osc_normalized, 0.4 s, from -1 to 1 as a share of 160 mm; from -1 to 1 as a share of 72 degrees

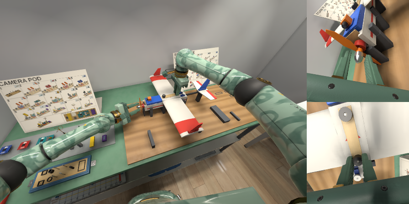R 607 -218 149, 0 1 -100, 99 17 0, 18. L 562 29 99, 58 -78 -24, -49 -10 -87, 29. Base. Head -8 46. Camera 150 -11 563, 69 -10 -72, -14 -99 0

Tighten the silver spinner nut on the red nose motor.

[0.000, 0.000, 0.000, 0.000, 0.000, 0.000, 0.78, -0.001, 0.002, -0.005, 0.000, 0.000, 0.000, 0.47, 0.000, 0.000, 0.000, 0.000, 0.000]
